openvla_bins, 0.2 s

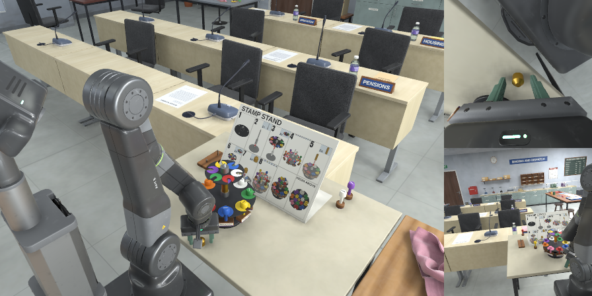R -67 292 1065, 0 68 74, -100 6 -7, 52. Base. Camera 850, -2 -83 -55

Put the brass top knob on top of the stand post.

128 128 128 128 128 128 29 128 128 128
